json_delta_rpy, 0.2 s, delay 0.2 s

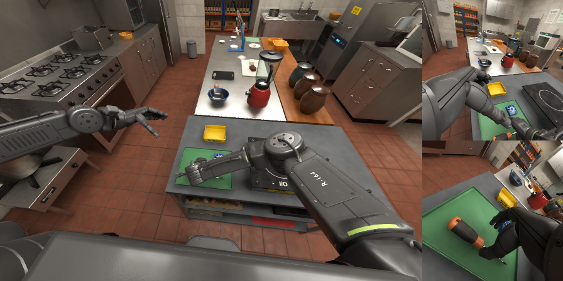R 439 95 80, 1 0 -100, 100 -1 1, 53, tips 13 7 105, 20 72 105, 5 72 105, -8 34 55, -18 33 50. L 467 225 360, 0 -76 -65, -100 0 0, 81, tips 13 10 103, 18 -89 104, 3 -90 105, -11 -90 102, -24 -88 86. Base. Head 6 52. Camera 129 10 720, 62 6 -78, 10 -99 0

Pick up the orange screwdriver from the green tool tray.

{"right": {"position": {"x": 0.1, "y": 0.2, "z": -14.9}}}
